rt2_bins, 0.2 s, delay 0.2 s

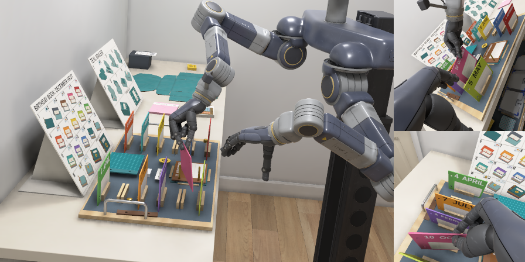R 498 123 175, -1 49 -87, 94 -29 -18, 0, tips 14 40 123, 17 51 125, 6 44 70, -10 40 62, -21 40 56. L 374 328 206, 14 -22 -97, -54 80 -26, 96, tips 15 12 123, 21 -106 124, 4 -106 125, -13 -107 122, -28 -104 102. Base. Camera 835 1600 763, -23 -91 -34, -97 22 7

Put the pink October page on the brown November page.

0 128 110 138 134 155 124 254 128 128 128 128 128 128 128 128 127 128 129 127 128 129 126 128 128 128 128 128 128 0 128 128 128 128 128 128 128 128 128 128 128 128 128 128 128 128 128 128
